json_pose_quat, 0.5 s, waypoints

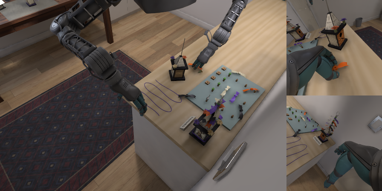R 412 -385 1016, 1 0 -100, 78 63 0, 96, tips 15 -12 123, 21 106 124, 4 106 125, -13 107 122. L 175 163 822, -28 -6 -96, -49 87 9, 26, tips 15 -26 124, 24 -67 125, 6 -68 126, -10 -40 66. Base. Camera 815 -533 1612, -55 28 -79, 43 90 1
{"right": {"position": [0.412, -0.385, 1.016], "rotation": [0.004, 0.432, 0.902, 0.000], "gripper": 0.096, "thumb": [0.015, -0.012, 0.123], "index": [0.021, 0.106, 0.124], "middle": [0.004, 0.106, 0.125], "ring": [-0.013, 0.107, 0.122]}, "left": {"position": [0.175, 0.163, 0.822], "rotation": [0.143, 0.258, -0.956, -0.007], "gripper": 0.026, "thumb": [0.015, -0.026, 0.124], "index": [0.024, -0.067, 0.125], "middle": [0.006, -0.068, 0.126], "ring": [-0.010, -0.040, 0.066]}, "base": [0.000, 0.000, 0.000]}

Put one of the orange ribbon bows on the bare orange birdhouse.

{"left": {"gripper": 0.011, "thumb": [0.015, -0.033, 0.124], "index": [0.024, -0.059, 0.125], "middle": [0.006, -0.058, 0.125], "ring": [-0.009, -0.040, 0.066]}}
